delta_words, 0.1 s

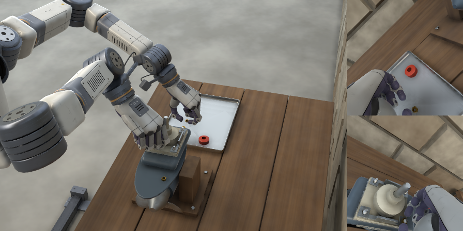R -77 803 898, 0 100 0, 82 0 -58, 5, tips 18 32 106, 18 62 108, 6 43 74, -10 40 66, -21 39 59. L 12 988 1210, 0 100 0, -89 0 46, 7, tips 18 -31 107, 18 -63 108, 6 -44 74, -10 -40 66, -22 -39 60. Base. Camera 1012, -2 62 78, 100 3 0

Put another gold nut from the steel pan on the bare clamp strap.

R up 4 close 1t500500500i499500499m500500500r500500500l500501499 L down 2 cw 1t500500500i500500500m500500501r500500500l500500500 B500500500
